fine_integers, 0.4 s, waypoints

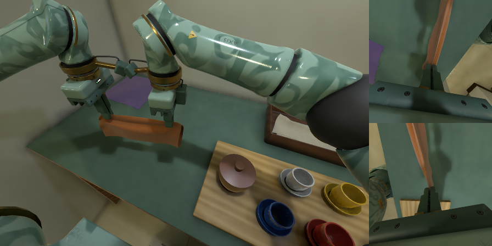R 429 169 165, -1 1 -100, 97 24 -1, 2. L 388 347 168, 0 0 -100, -97 -23 0, 2. Base. Head 22 47. Camera 195 30 449, 63 25 -73, 37 -93 0
42865,16885,16455,-19304,-24613,-59,230,38823,34671,16839,24631,-19462,71,242,0,0,0,3826,8215

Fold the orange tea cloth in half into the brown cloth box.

45006,14983,19274,-20007,-24106,-4,207,41734,33118,19528,24163,-20074,10,49,0,-6,-3,3834,8213
